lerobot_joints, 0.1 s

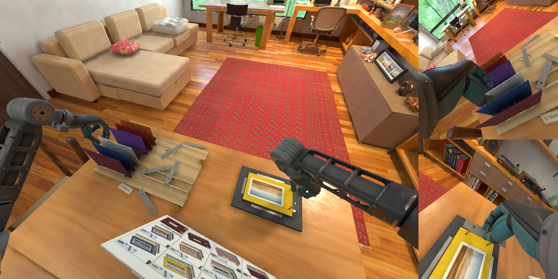R joints 98 20 -116 78 -97 101 -32, 583 -189 101, 0 0 -100, -4 -100 0, 7, tips 15 36 124, 24 56 125, 7 60 125, -10 43 56. L joints 3 60 27 97 65 -86 -8, 473 590 192, -5 -1 -100, -100 1 5, 20, tips 15 -29 124, 24 -65 126, 6 -64 125, -10 -40 66. Torso joints 305. Base. Camera 233 28 667, 62 24 -75, 36 -93 0
{"right_j1.pos": 98.5, "right_j2.pos": 20.2, "right_j3.pos": -115.7, "right_j4.pos": 78.2, "right_j5.pos": -96.8, "right_j6.pos": 101.2, "right_j7.pos": -32.5, "right_grip.pos": 7, "right_thumb_x.pos": 14.9, "right_thumb_y.pos": 36.1, "right_thumb_z.pos": 123.7, "right_index_x.pos": 23.6, "right_index_y.pos": 56.3, "right_index_z.pos": 124.5, "right_middle_x.pos": 6.6, "right_middle_y.pos": 59.5, "right_middle_z.pos": 125.0, "right_ring_x.pos": -9.9, "right_ring_y.pos": 42.6, "right_ring_z.pos": 56.0, "left_j1.pos": 2.6, "left_j2.pos": 60.4, "left_j3.pos": 27.4, "left_j4.pos": 96.8, "left_j5.pos": 65.1, "left_j6.pos": -86.3, "left_j7.pos": -7.5, "left_grip.pos": 21, "left_thumb_x.pos": 14.8, "left_thumb_y.pos": -29.4, "left_thumb_z.pos": 124.4, "left_index_x.pos": 24.1, "left_index_y.pos": -64.5, "left_index_z.pos": 125.8, "left_middle_x.pos": 5.9, "left_middle_y.pos": -64.0, "left_middle_z.pos": 125.0, "left_ring_x.pos": -10.0, "left_ring_y.pos": -40.4, "left_ring_z.pos": 66.0, "t1.pos": 304.9, "forward.pos": 0.0, "left.pos": 0.0, "turn_left.pos": 0.0}

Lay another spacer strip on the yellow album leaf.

{"right_j1.pos": 97.9, "right_j2.pos": 20.0, "right_j3.pos": -115.9, "right_j4.pos": 77.8, "right_j5.pos": -97.0, "right_j6.pos": 100.8, "right_j7.pos": -32.1, "right_grip.pos": 0, "right_thumb_x.pos": 16.2, "right_thumb_y.pos": 42.9, "right_thumb_z.pos": 121.6, "right_index_x.pos": 23.2, "right_index_y.pos": 53.9, "right_index_z.pos": 123.7, "right_middle_x.pos": 6.3, "right_middle_y.pos": 55.5, "right_middle_z.pos": 123.4, "right_ring_x.pos": -9.9, "right_ring_y.pos": 42.2, "right_ring_z.pos": 56.4, "left_j1.pos": 2.6, "left_j2.pos": 60.4, "left_j3.pos": 27.4, "left_j4.pos": 96.8, "left_j5.pos": 65.1, "left_j6.pos": -86.3, "left_j7.pos": -7.5, "left_grip.pos": 21, "left_thumb_x.pos": 14.7, "left_thumb_y.pos": -29.5, "left_thumb_z.pos": 124.4, "left_index_x.pos": 24.1, "left_index_y.pos": -64.6, "left_index_z.pos": 125.8, "left_middle_x.pos": 5.9, "left_middle_y.pos": -64.0, "left_middle_z.pos": 125.0, "left_ring_x.pos": -9.9, "left_ring_y.pos": -40.4, "left_ring_z.pos": 66.1, "t1.pos": 304.9, "forward.pos": -0.1, "left.pos": 0.0, "turn_left.pos": 0.0}
